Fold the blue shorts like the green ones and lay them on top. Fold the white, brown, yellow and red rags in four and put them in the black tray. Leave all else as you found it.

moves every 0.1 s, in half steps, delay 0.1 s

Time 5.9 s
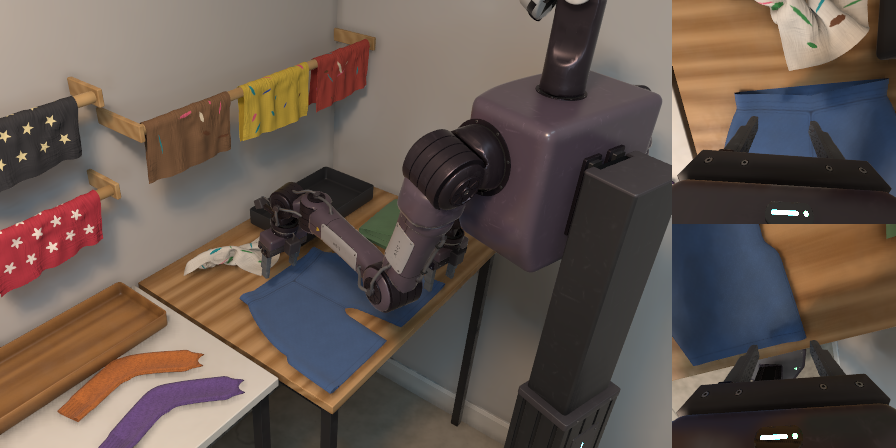C532 R571743566495600505575500566071e654682521 L472733567487598513575502566071e531681487

R500500507505492504500 L538504567512490509500
R499500508504490505495 L535506566512490509495
R499500508504490505500 L535510566510492510500
R499500508502492503496 L535512566509492508495
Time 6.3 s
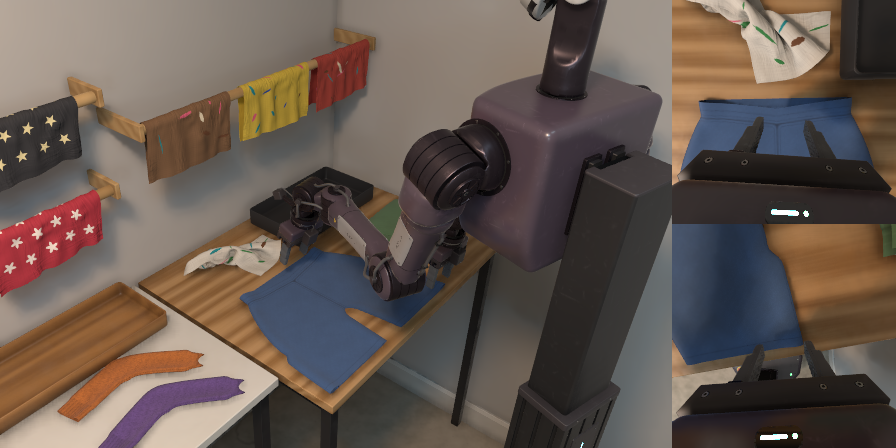C532 R571743568492599508570500571057e655682522 L480735582479596520570501571057e533679493

R499502508502492503500 L534518565509492508500
R498504507504492505496 L532524561509492508497e501480542
R498504507504492502500 L529526555508492507500e491480534
R499504506504494502500 L524524545506494505500e491480534
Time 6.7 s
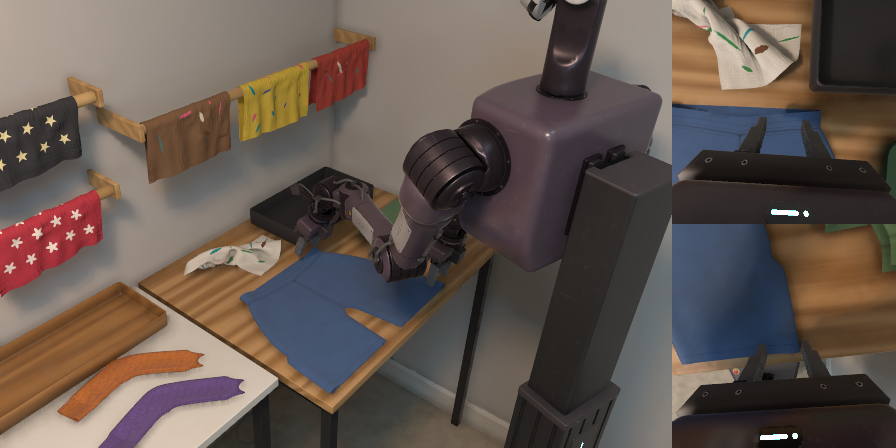C532 R570744571488599510566501576049e656682521 L487739597471593524566501576049e535675502

R498502504502496503500 L517520532504496505500e495480529
R500502503 L513512520504498505500e493486520
L506504508
hold
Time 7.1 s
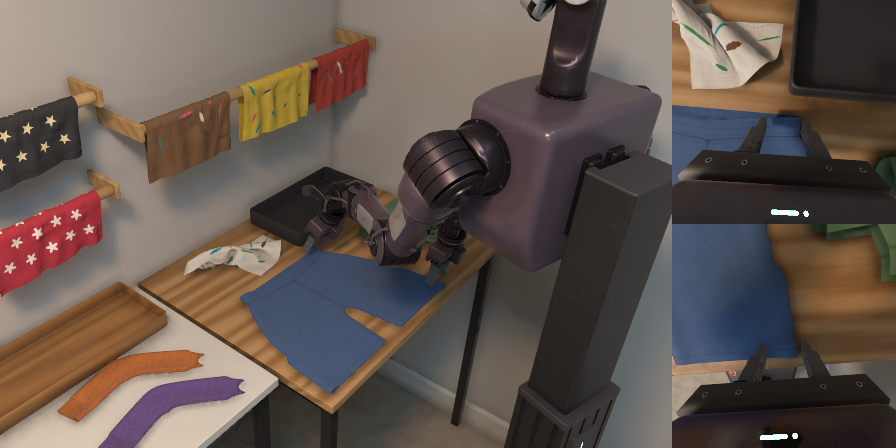C532 R570745572486598511563500578049e656682522 L491744605467591526563501578049e533672508

L500498497
R500498497
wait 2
R502498496
L501496494
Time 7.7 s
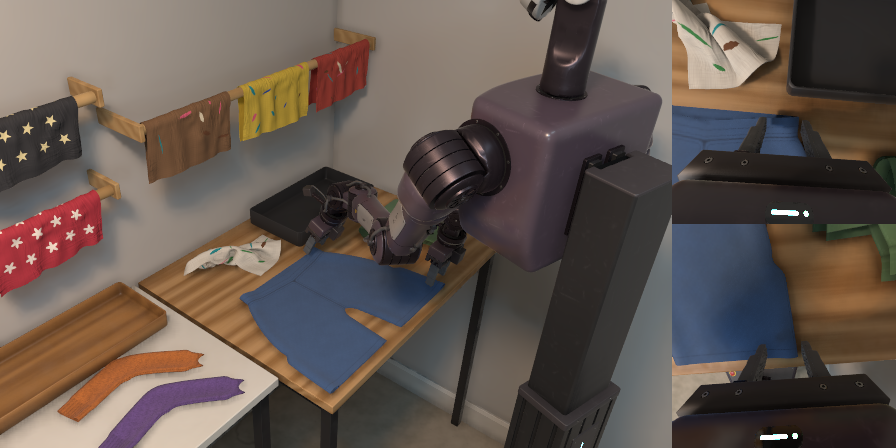C532 R570745572486598511563500578049e656682522 L491744606467591526563501578049e533672508

hold
hold
hold
R499500498 L500500497
R500506497 L503508498
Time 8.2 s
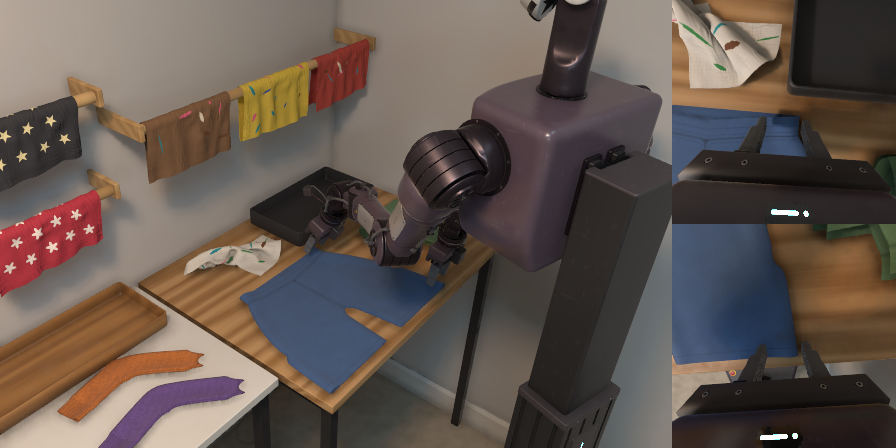C532 R570744572486598511563500578049e656682521 L492744605467591526563500578049e533672507

R499510496 L505516496
R500508497 L505516496
R499504498 L505512496
L503502498
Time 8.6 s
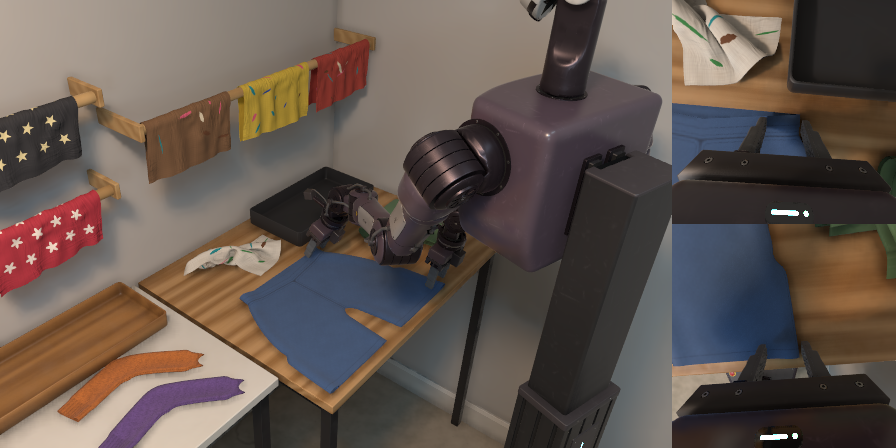C532 R570746572486598511563500578049e656682522 L492747605467591526563501578049e534672508

R500500497 L500498497
R502500499 L500500497
R502502499 L500502497
R500502497 L502502499
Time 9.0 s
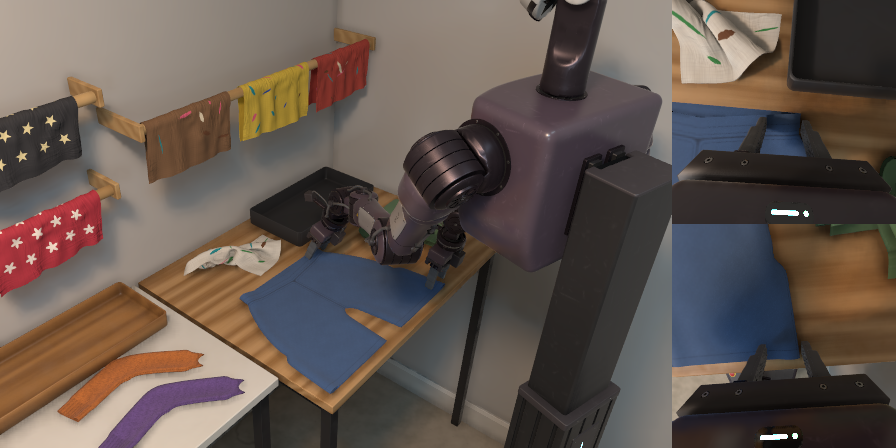C532 R570747572486598511563500578049e656682522 L492748605467591526563501578049e534671508

R500502497 L500504497500500500497
L500502497502500499508
L500500497
R499502498 L500502497500500500500
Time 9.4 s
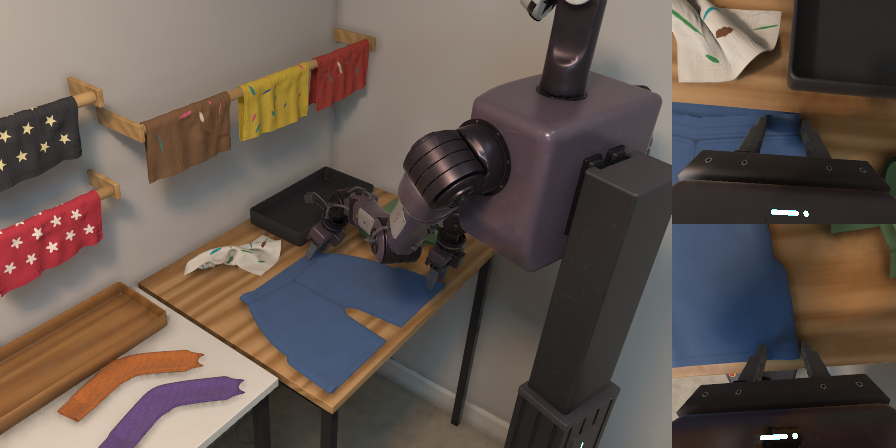C532 R570747572486598511563500578049e656682522 L492749605467591527563500578049e534671508

hold
R502502499 L502502499
hold
L500502497
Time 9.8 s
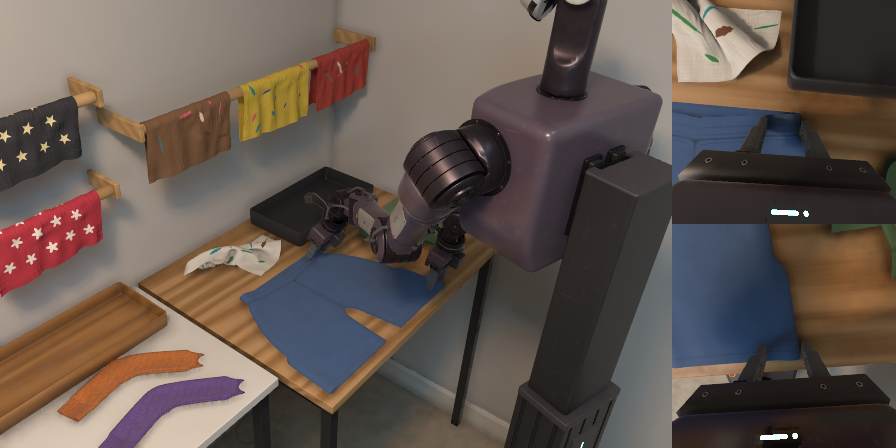C532 R570748572486598511563500578049e656682522 L492749605467590526563500578048e534671509

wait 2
R499500498
R499508498 L500504497
R499510498
hold
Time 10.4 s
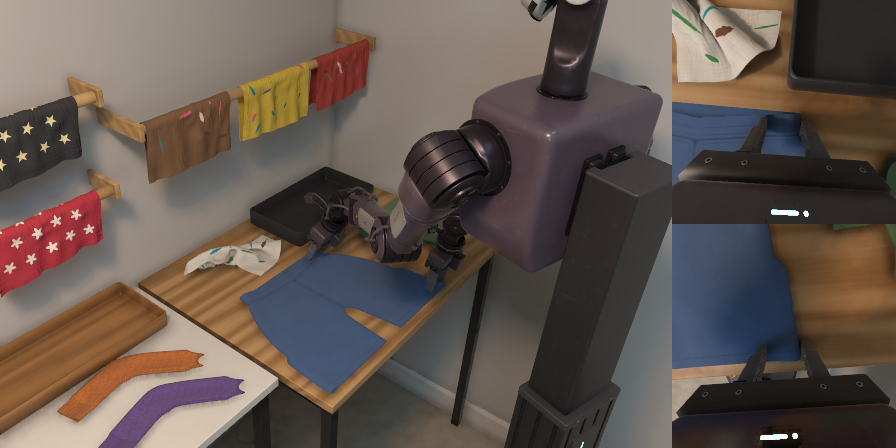C532 R570749572486598511563500578049e656682523 L492749605467590526563500578048e534671509

R500500500500498500497 L500506497
hold
R500502497
hold
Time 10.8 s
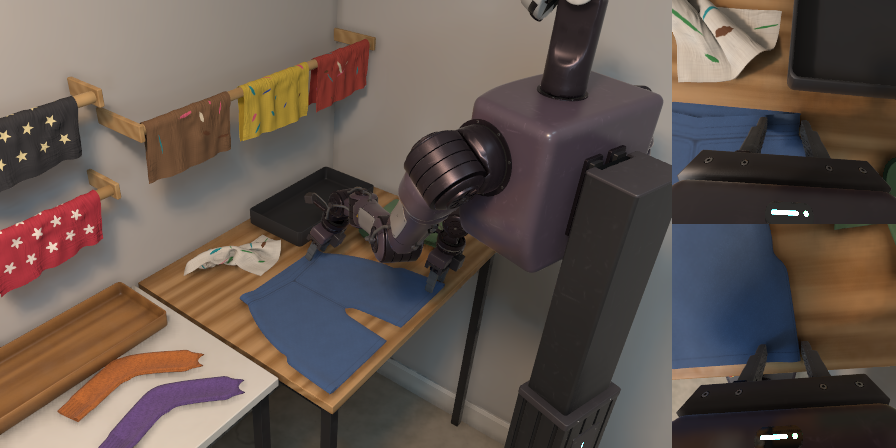C532 R570750572486598511562500578049e656682523 L492749605466590526563501578048e534671509

R500502497 L500504497
R500502500
R500504500500500500496 L500504497502500499494
R500504497 L499506496
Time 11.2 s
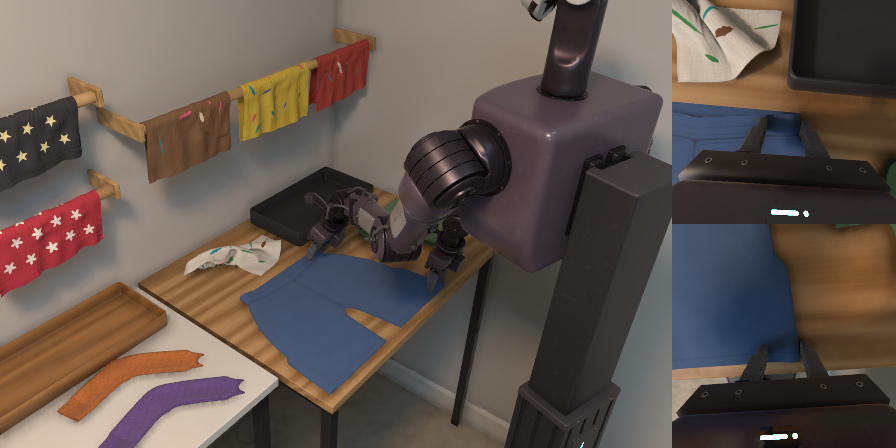C532 R570750572486598511562500578042e656682523 L492749605466590526563501578048e534671509

R499502496502502499494 L498506494500500500490
R498504494 L497506492
R496504495500500500496 L498504494500500497490
L497506492500500497494
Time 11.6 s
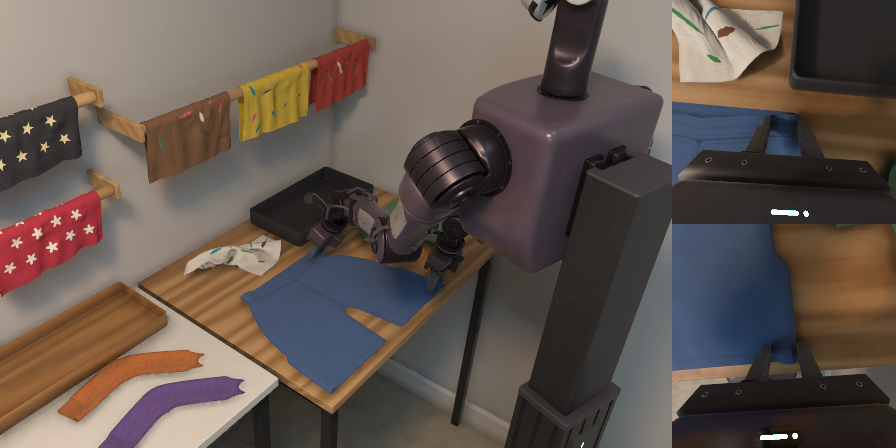C532 R570750571486598511563500578033e656682523 L492749604466590526563501578031e534671509

R498504494502498499494 L497506492500500500497
R497504492 L497506492500500500500
R498504494500500500496 L496508491500500500490
R497504492 L494508489499500498490
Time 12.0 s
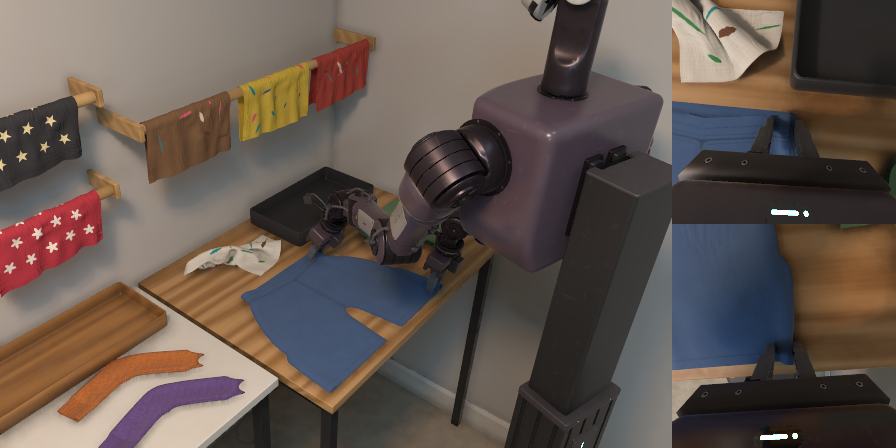C532 R569750570486598511562500578022e656682524 L492749604466590527563500578031e533671508

R497504492499500498495 L493508488
R497504492 L496508491502500499492
R498504494502500499494 L496508491500500500490
R498504494 L494508489499500498490
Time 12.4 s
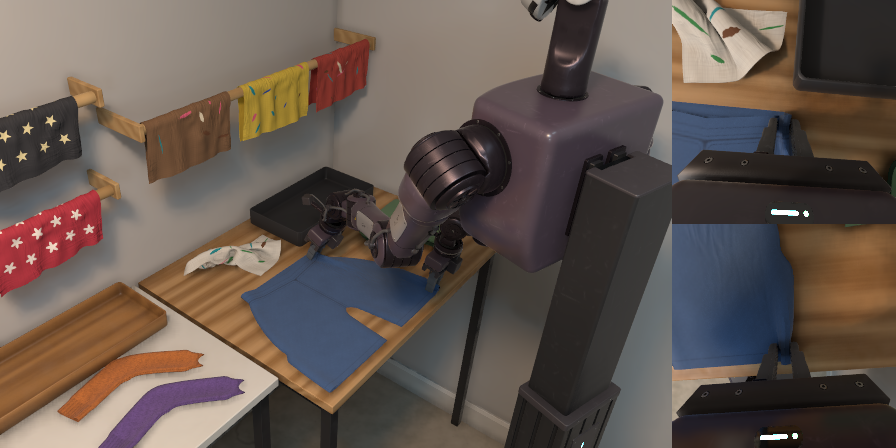C532 R568750569486598510563501578013e655682523 L491749603467590527563500578019e533672507

R498504494500500500494 L494506489499500498491
R497504492500500500494 L493506488
R496504491 L494506489500500500495
L496506491500500500495
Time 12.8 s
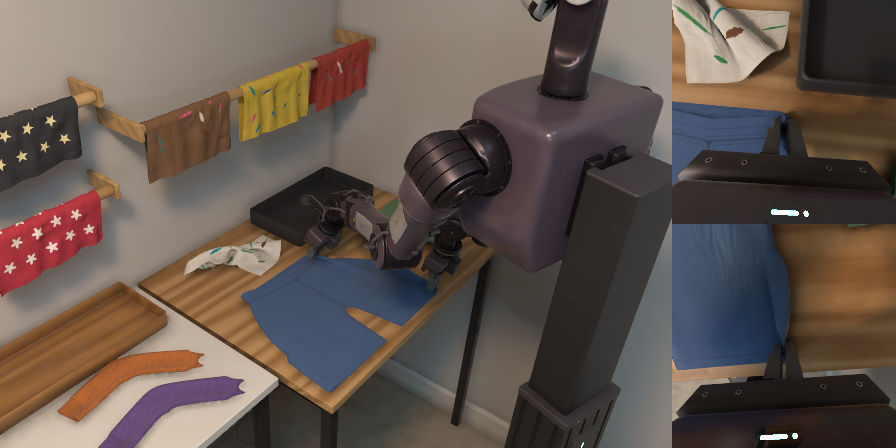C532 R567750569486598511563500578005e656682524 L490749602467590527563500578010e533673506

L497506492500500500495
hold
L498508494
hold
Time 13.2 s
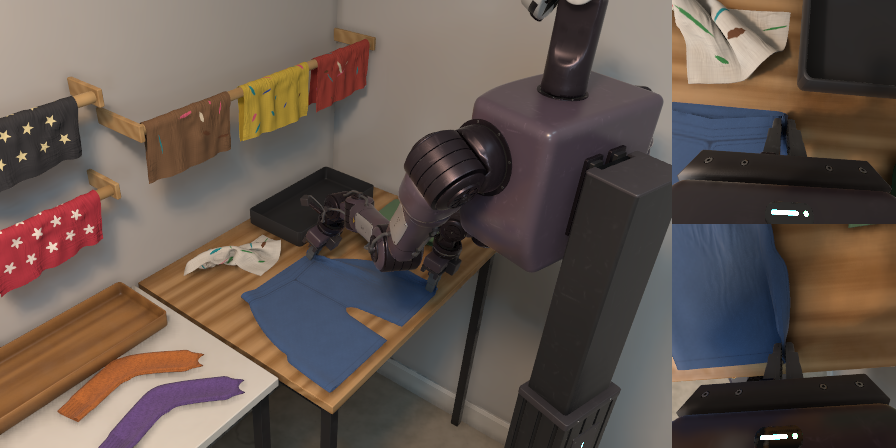C532 R567750568486598511563500578005e656682525 L490749602467590527563500577008e533673505

hold
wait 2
R499492496 L498502494
R498480494 L495496494
R494464492 L492488493
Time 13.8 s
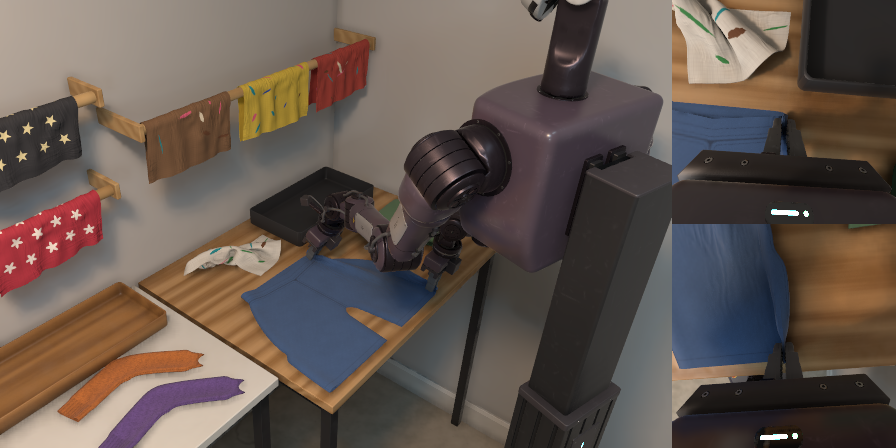C532 R567749568486598511563500578004e656682525 L490749602467590527563500577008e533673505

R490452490 L491480494
R489450488 L492474496
R489452488 L489474496
R486452488 L489476496
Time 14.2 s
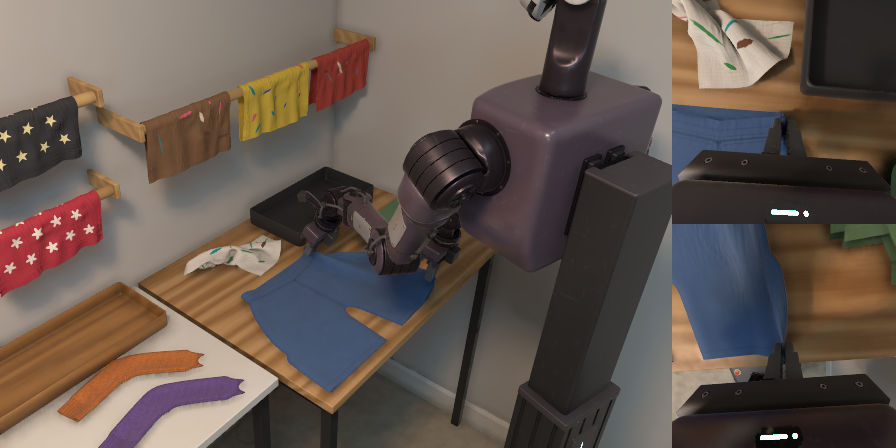C532 R565739566486598511563500578004e656682524 L488745601467590527563500578008e533674503

R482454486 L486478495
R482460483 L488480494
R484468485 L489482496
R488474487 L492486496
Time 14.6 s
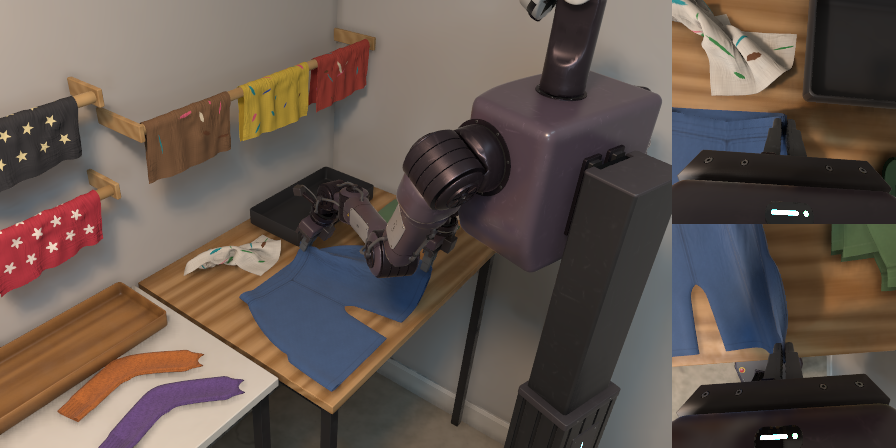C532 R561730564486598511563500578004e654683526 L485741600467591527563500578008e531675502

R491482492 L494490495
R495492494
L499498498
hold
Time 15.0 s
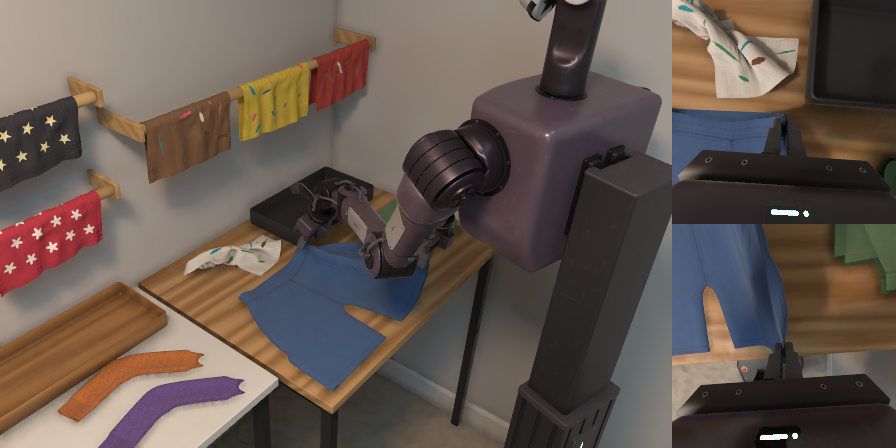C532 R559727562486598511563500578004e652683527 L484739600467591527563500578008e531675501

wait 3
R503498498
hold
hold
B500501500
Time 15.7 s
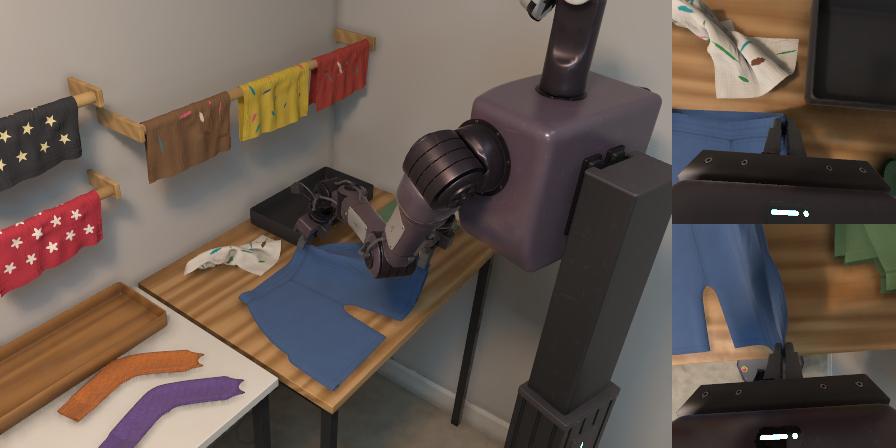C532 R559726562486598511563500578004e652683527 L484739600467591527563500578008e531675502

B497506498
B493515494
B488526489
B485535485
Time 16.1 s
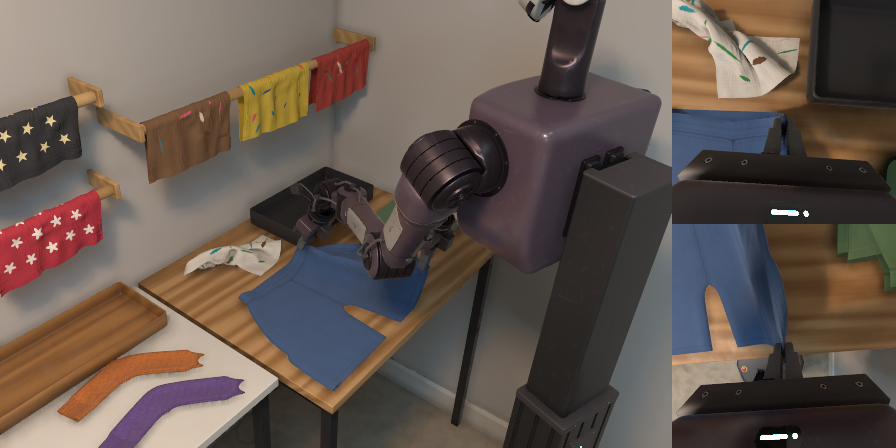C532 R558727560486598511564501577004e651683524 L484739598467591527564500577008e529675499

B481543482
B478550480
B476555478
B475558477
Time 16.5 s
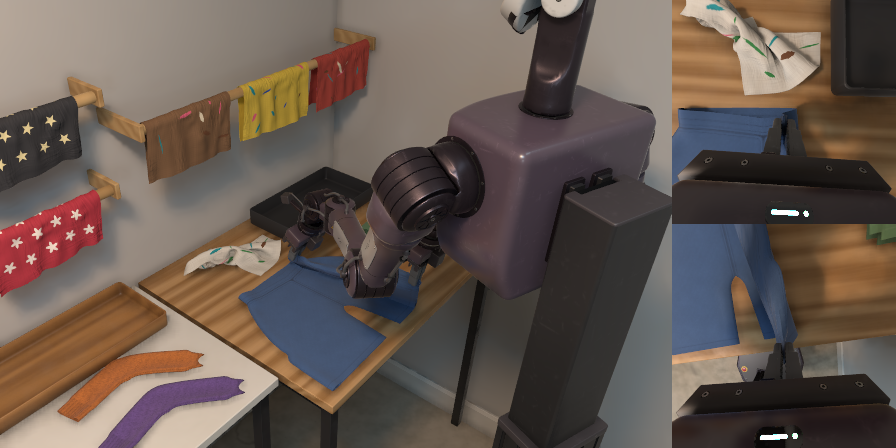C532 R550726543487598512568500573004e642683505 L478739586469591529568500573008e519675486

B475559476
B475558476
B476556477
B478552478
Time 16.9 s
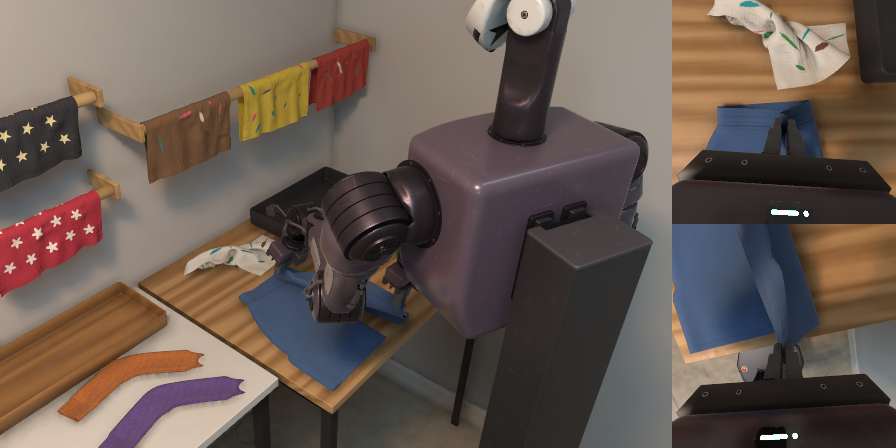C532 R539726522488598513573500568004e627683478 L470739571471590531574500568008e504675469

B480547480
B483540484
B486531487
B490521491
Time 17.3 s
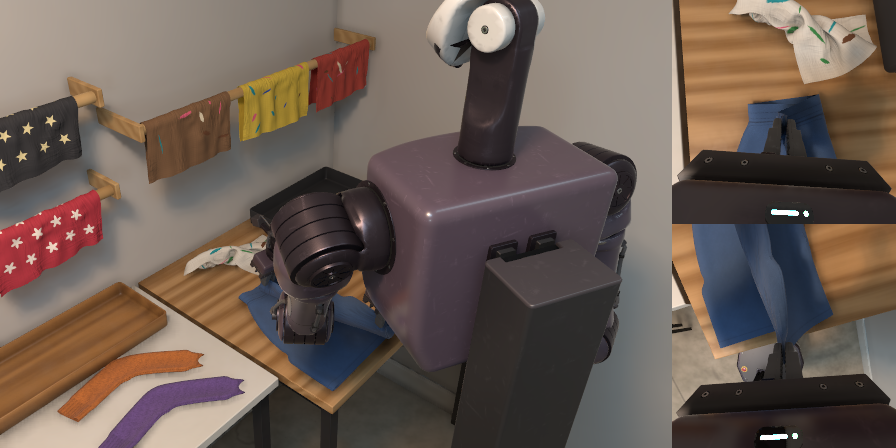C532 R528726508489598514577500564004e614683457 L462739560473591533577500563008e490675456

B494512495
hold
hold
hold
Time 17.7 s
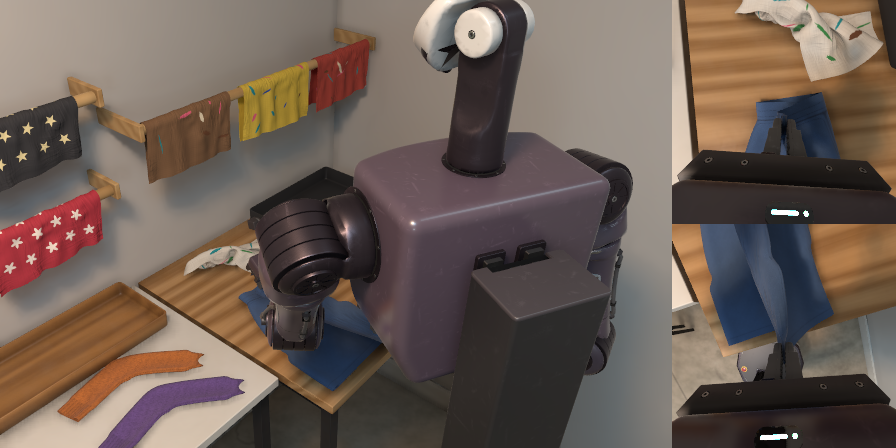C532 R527726505489598514578500563004e610683450 L461739558474591533578500562008e486675452

hold
hold
hold
hold
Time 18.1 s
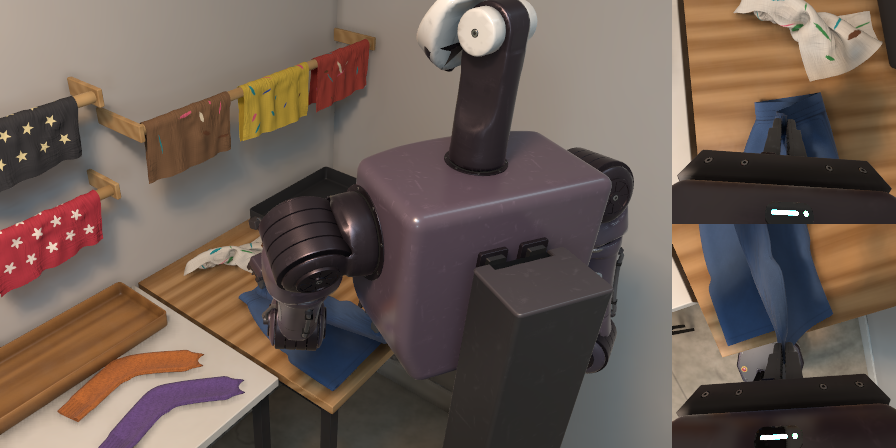C532 R527726505489598514578500563004e610683451 L461739558473591533578500562008e486675452

hold
hold
R495500496503500497500 L498498499503500497500
R489502491505498494500 L497500497505498494500
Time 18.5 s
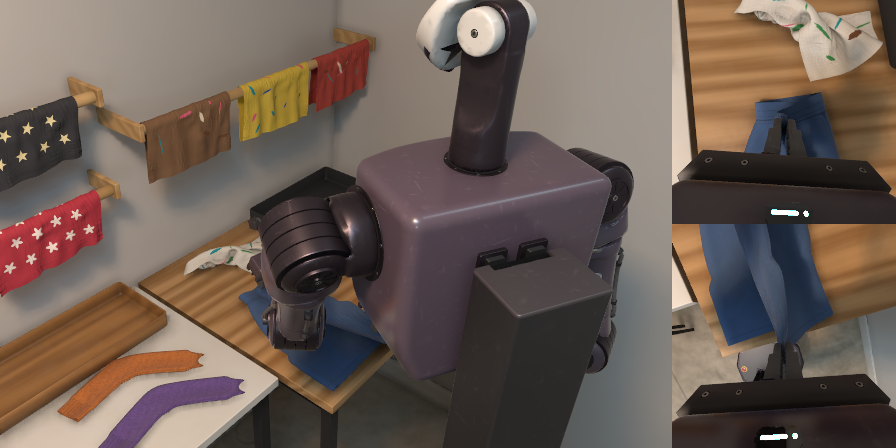C532 R527727505489598514578500563004e610683451 L461739558474591533578500562008e486675452

R482506487509496489500 L496500499509496489500
R479510485512496486500 L496500502512496486500
R478512486512496486500 L495502503512496486500
R479512487512496486500 L496504502512496486500
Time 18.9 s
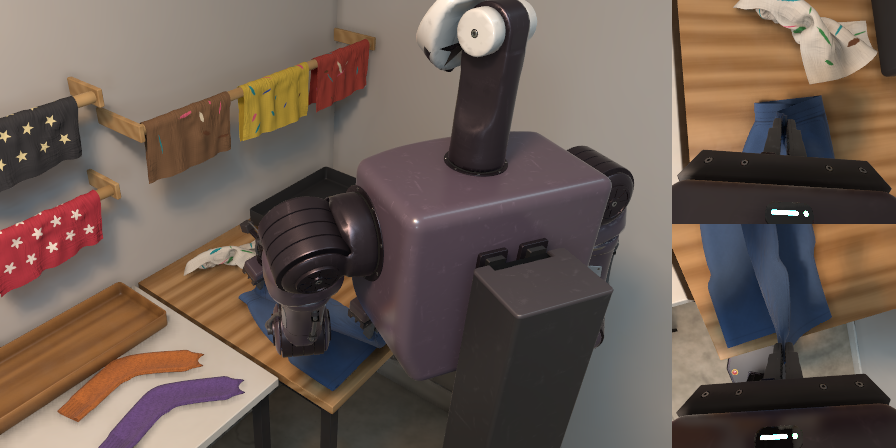C532 R523729502497598521576488564004e611683463 L460740558481590539576489564008e488676450

R480512486512496486500 L496502502515496486500e507504492
R480514486512496486500 L494502500515496486500
R480514486512496486500 L494502500512496486500e501502496
R479514487512496486500 L497504500512496486500
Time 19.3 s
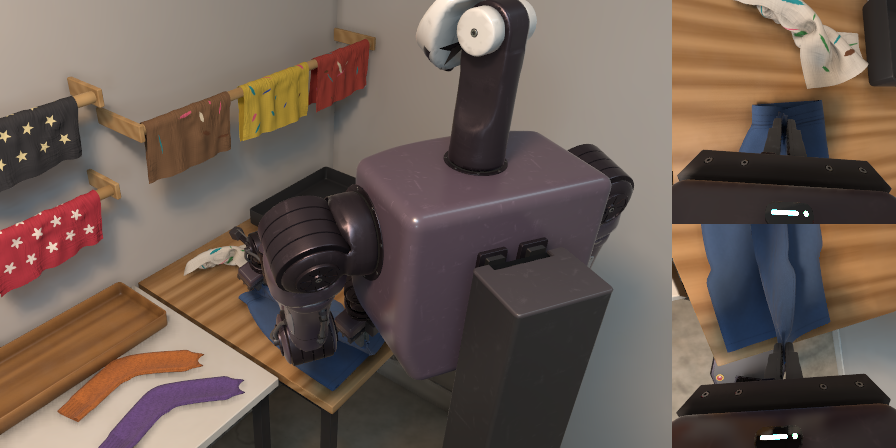C532 R518732500507595530572474565004e605681476 L459741559489587547572474565008e490677447

R479514487512496486500 L496504502513496485500e494502498
R482516487512498486500 L497504503513498485500
R484518489513498488500 L496506502512498486500e492500501
R484520489513496488500 L499506502513498485500
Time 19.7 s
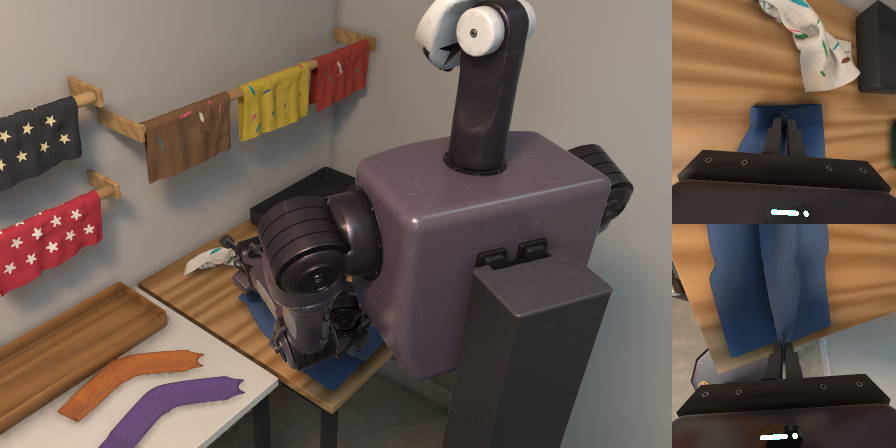C532 R514736498516590540567460563004e596679483 L458742560497584555567461563008e490678446

R482520490513496488500 L497506500513500485500e490498505
R484520491512498486500 L499506502511500484500
R487522491512498486500 L496506502510498485500
R485524490513496488500 L499508502512498486500
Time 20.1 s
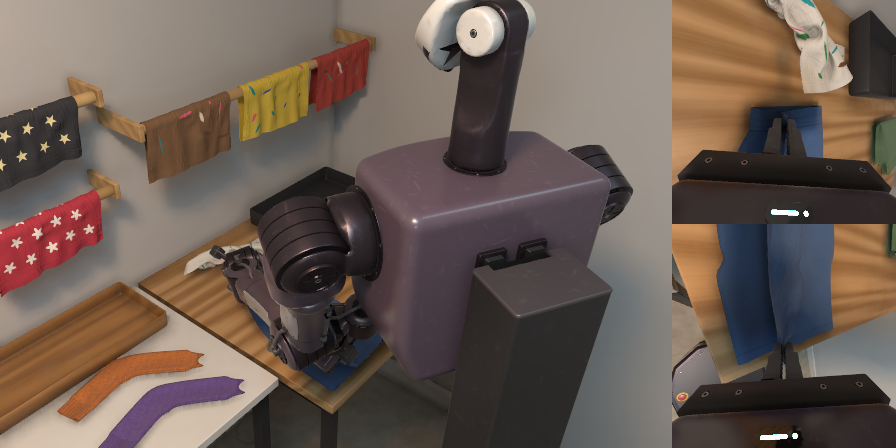C532 R510741496525584549560447560004e585678485 L457744560507578562560447560007e489678446

R487522491512498489500 L500508500510500488500
R490518494511498491500 L500506500509500489500
R494514495508498494500 L499504502508498491500
R497510497504498495500 L500502500505498494500
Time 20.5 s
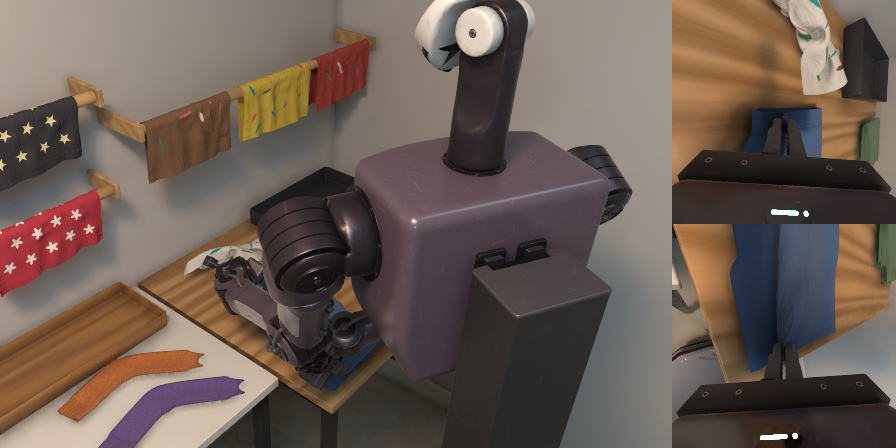C532 R507745495530577557554437556004e575676483 L456746561513572568554438556007e488677448

hold
hold
hold
hold
